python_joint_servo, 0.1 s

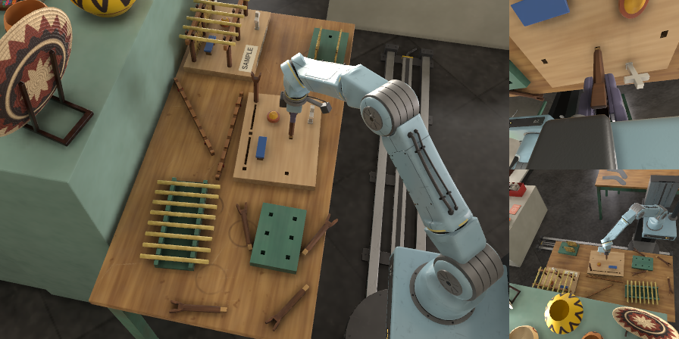R joints 44 49 1 73 -19 67 -64, 518 -427 141, 1 0 -100, 5 -100 0, 15. Torso joints 507. Base. Camera 453 476 1294, 10 -52 -85, -98 -19 0
arm.servo_j([0.761, 0.858, 0.015, 1.282, -0.326, 1.171, -1.121])
arm.gripper.move(0.015)
torso.move(0.507)
base.move(0.000, 0.000, 0.000)

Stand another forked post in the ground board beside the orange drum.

arm.servo_j([0.761, 0.868, 0.015, 1.288, -0.321, 1.152, -1.114])
arm.gripper.move(0.000)
